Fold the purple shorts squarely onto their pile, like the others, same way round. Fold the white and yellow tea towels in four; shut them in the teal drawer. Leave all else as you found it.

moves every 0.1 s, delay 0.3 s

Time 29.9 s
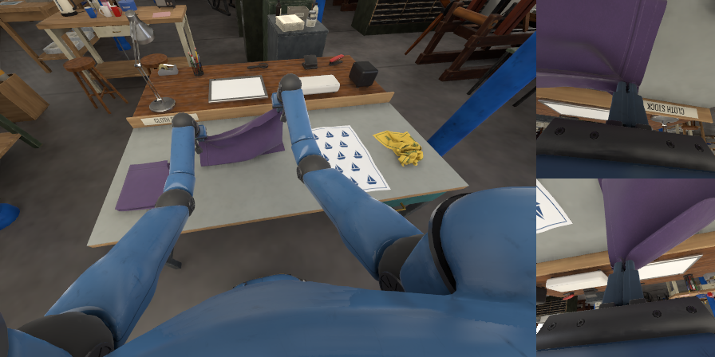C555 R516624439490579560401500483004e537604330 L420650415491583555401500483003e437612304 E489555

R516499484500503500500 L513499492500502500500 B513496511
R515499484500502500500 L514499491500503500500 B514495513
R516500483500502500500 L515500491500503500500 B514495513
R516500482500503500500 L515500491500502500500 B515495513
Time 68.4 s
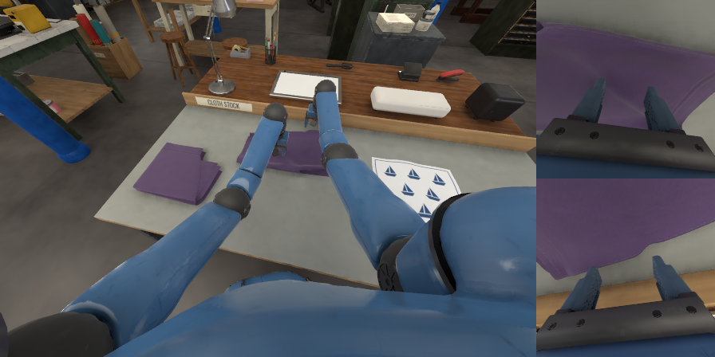C555 R560644431506596528402500522075e555596335 L512643385505598520402500522058e478605302 E489555

R490500495496500501500 L519501493497500501500
R489499495 L518501493497500501500
R489500495497500500500 L519501493498500500500
R491502495497500500500 L520502493498500500500
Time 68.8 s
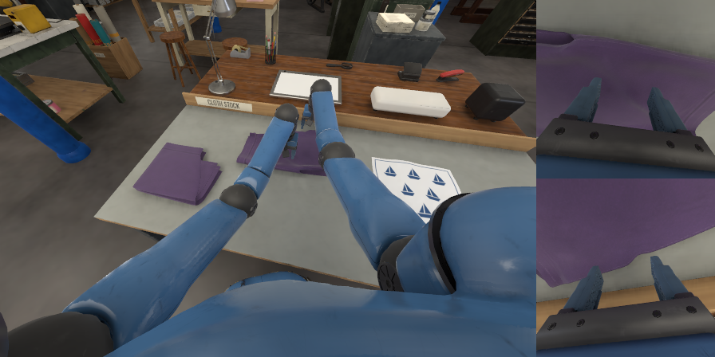C555 R555644428505597524402500522070e552595335 L521644381503599516402500522069e483602302 E489555

R500499500500500500500 L500499500500500500500
R503500501
hold
hold
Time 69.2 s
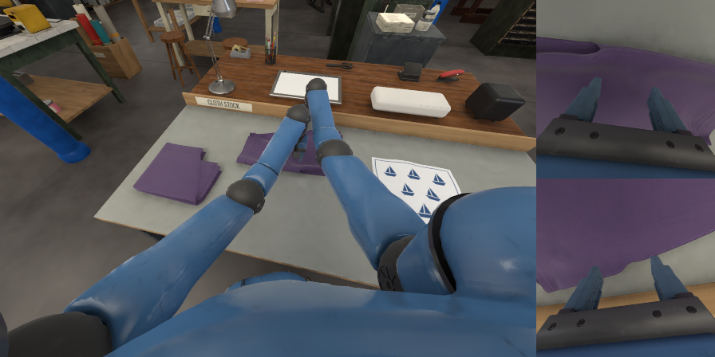C555 R551644427505598519402500522070e550594336 L528644379503599513402500522069e488596302 E489555

hold
L500500499
L500501499
R500502500 L500503500
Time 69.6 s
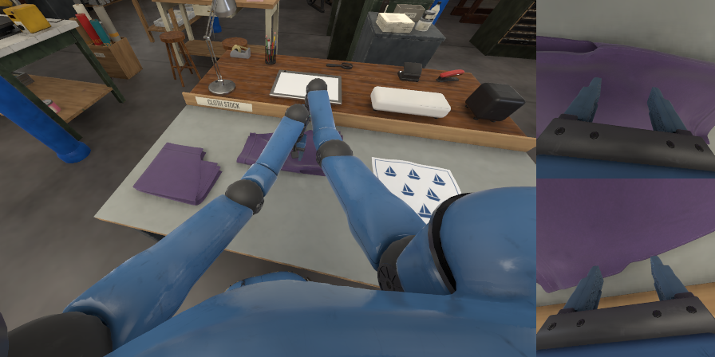C555 R551645427505598520402500522070e551594335 L527644379503599513402500522069e487597302 E489555

R500503500 L500504501
R500503501 L500503501
R501503501 L500503500
R501503500 L500503500
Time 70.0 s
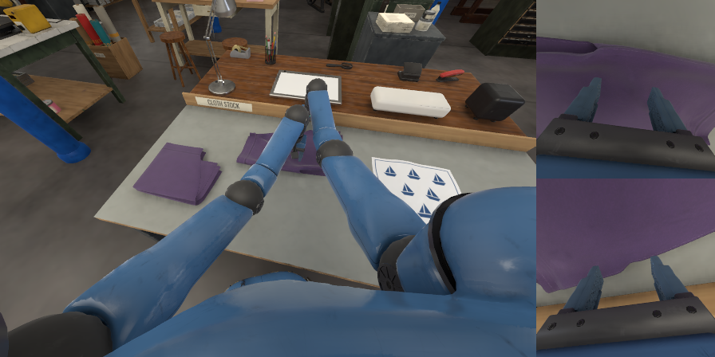C555 R551645427505598520402500522070e551594336 L527645379503599513402500522069e487598302 E489555

R500503500 L500503500
R500503501 L500502500
R500502501 L500502500
hold
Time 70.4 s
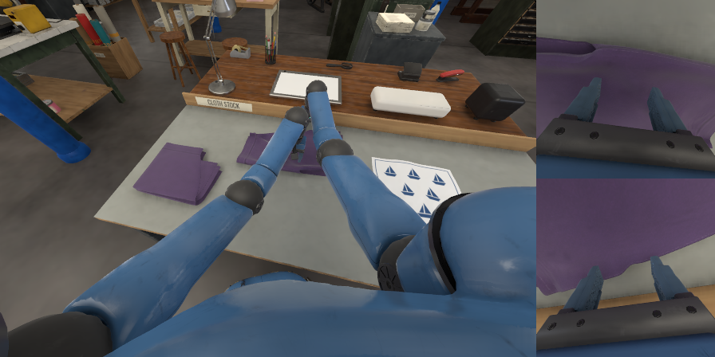C555 R552646427505598520402500522070e551594336 L527646379503599513402500522069e487598302 E489555

hold
hold
L498499500
R499500499 L496499500
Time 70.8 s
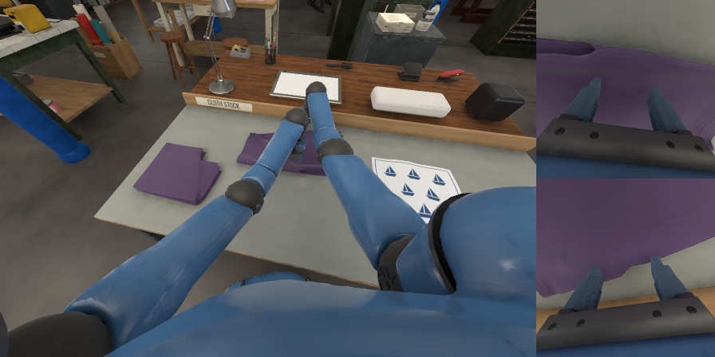C555 R552648427505598520402500522070e551593336 L527648380503599513402500522069e487598302 E489555

R498500499499500500500 L493499501
R497500498498500500500 L490499501499500500500
R496500498498500501500 L487499501
R496502498498500501500 L486499501499500500500
R496503498498500500500 L487499502499500500500
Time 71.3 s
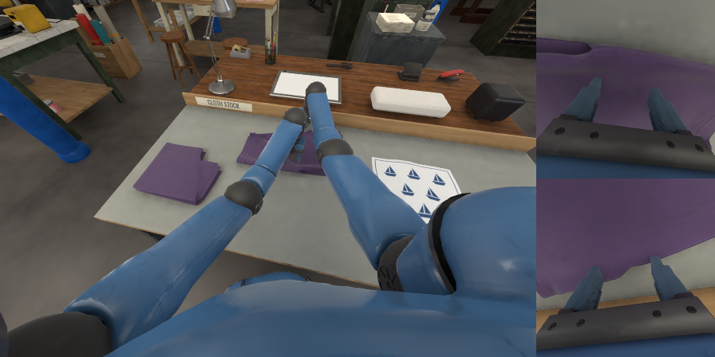C555 R551648427505598519402500522070e551593336 L526647380503599513402500522069e486599302 E489555

R496503497498500500500 L488498502499500500500
R496502498498500501500 L491499501
R496503498 L494499501499500500500
R496504498 L495499501
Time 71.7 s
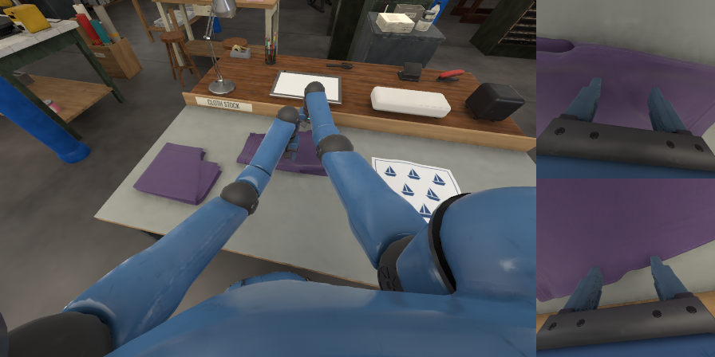C555 R550649426504599516403500522070e550590337 L520647381503599512402500522069e483600303 E489555

R497505497 L496499500
R498504498 L497500500
R498504498 L498500500
R498502499
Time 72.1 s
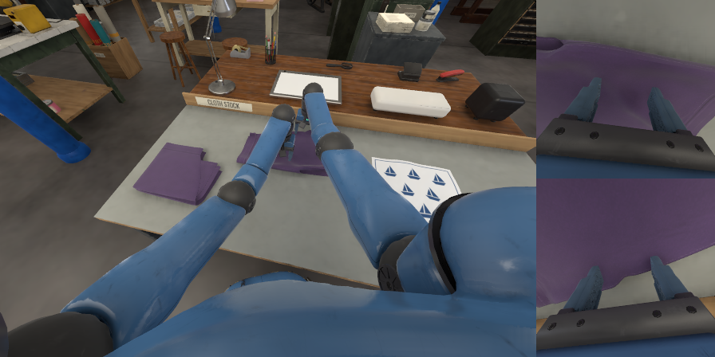C555 R548651426503599514403500522070e549589337 L517647381503599510402500522069e481600304 E489555

hold
R500500500
hold
hold
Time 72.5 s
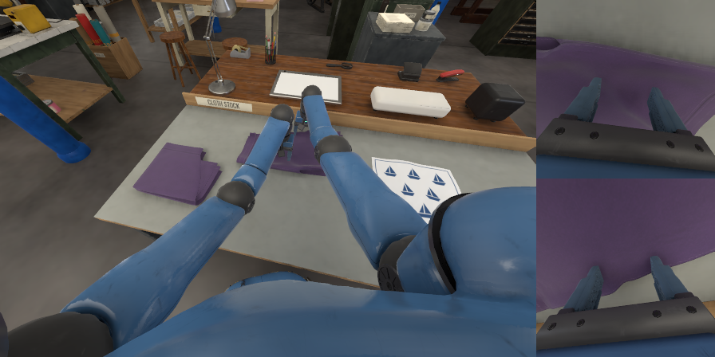C555 R547652425503599514403500522070e549591337 L516647381503599510402500522069e481601304 E489555

hold
R500501500
R500502500
R500502499
R500502499
R500502500
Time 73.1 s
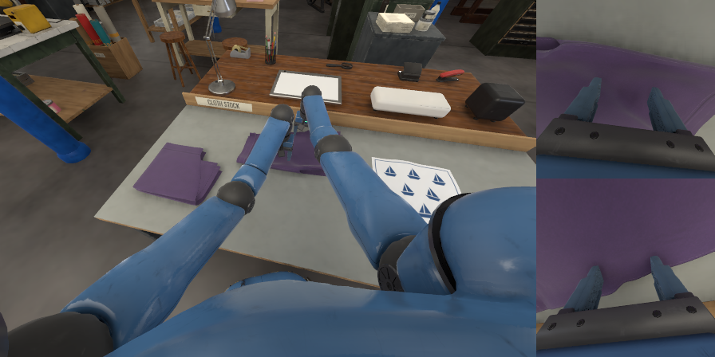C555 R547653425503599514403500522070e549590337 L516647381503599510402500522069e481601304 E489555

R500503500
hold
hold
R499500500500500500497
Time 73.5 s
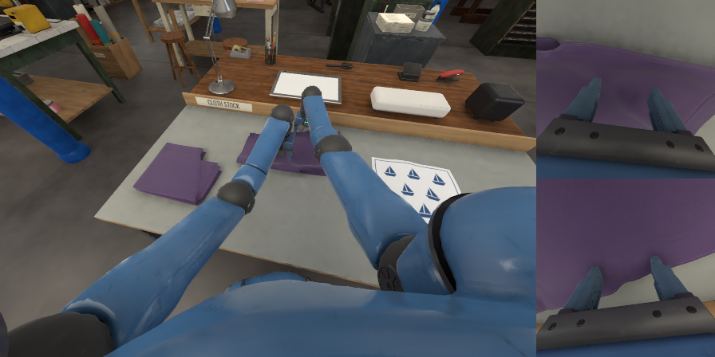C555 R547653425503599514403499522070e549590337 L516647381503599510402500522069e481601304 E489555

hold
hold
R500500500500500500509
hold
hold
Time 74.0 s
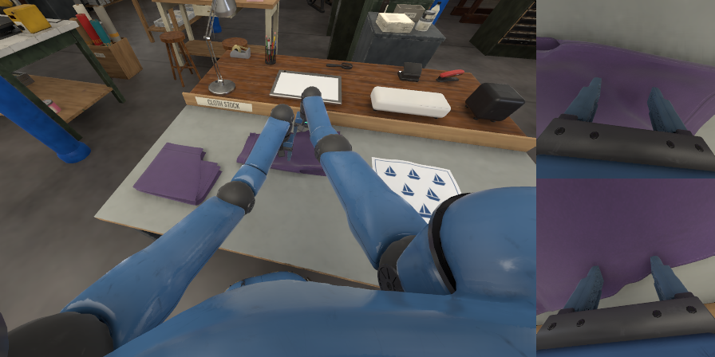C555 R547654425503599514403500522070e549590337 L516647381503599510402500522069e481601304 E489555

hold
hold
hold
hold
